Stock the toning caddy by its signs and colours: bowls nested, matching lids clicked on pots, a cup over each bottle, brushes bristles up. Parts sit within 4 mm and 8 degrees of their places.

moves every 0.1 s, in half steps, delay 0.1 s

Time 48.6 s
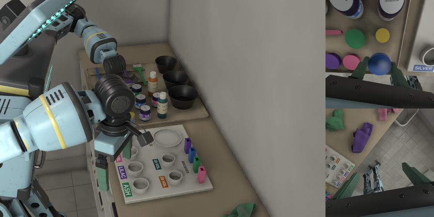C536 R487694447499600499464499407110e418659419 L469786641500600500510500400054e419709695

L577462565500498500500
L575462564
L575462564
L570468561e527486492
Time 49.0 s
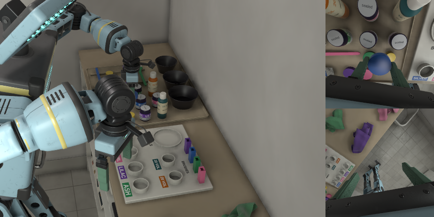C536 R487694447499600499464499407110e418659419 L486777655499600499511499401054e421706694

L552492544
L529516524
L512520511
L502508504
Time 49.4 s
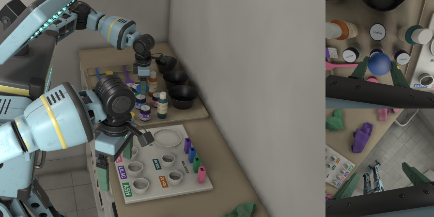C536 R487694447499600499464499407110e418659419 L495777663499600500510500401054e426705693

hold
hold
L493518503
L488536507
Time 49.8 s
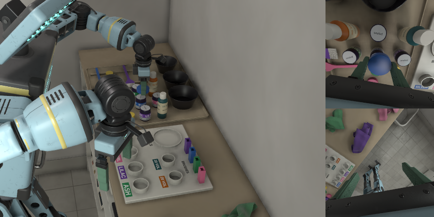C536 R487694447499600499464499407110e418659419 L495777664500600500510500401054e426706692

L488538507
L492530504
L496524502
L497520501
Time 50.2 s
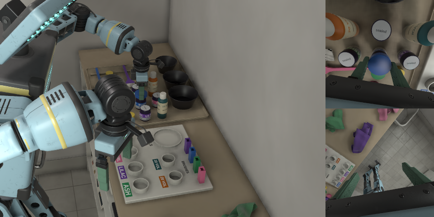C536 R487694447499600499464499407110e418659419 L493785665500600500511500401054e425708693

L500512500
hold
hold
hold
L500510500
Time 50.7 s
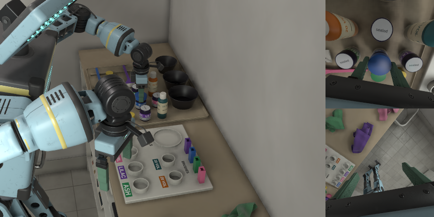C536 R487694447499600499464499407110e418659419 L493787665500600500510500401054e425708693

L500518500
L500522500
L500524500
L500524500
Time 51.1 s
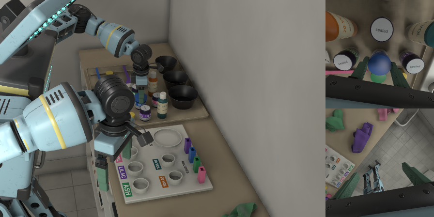C536 R487694447499600500464499407110e418658419 L493789665500600500511500401054e425709692

hold
hold
hold
L500496500
